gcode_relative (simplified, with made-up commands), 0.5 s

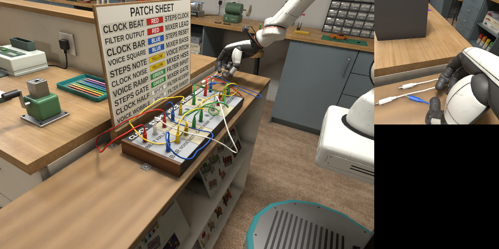R 632 -205 39, 27 33 -91, 79 -62 1, 7, tips 24 46 155, 25 87 157, 9 62 105, -14 57 93, -30 55 84. Base. Camera 245 830 421, 40 -76 -51, -87 -50 6

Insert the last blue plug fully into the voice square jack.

G91 G1 X18.7 Y32.3 Z-24.9 A-0.2 B-0.6 C2.9 S7.2
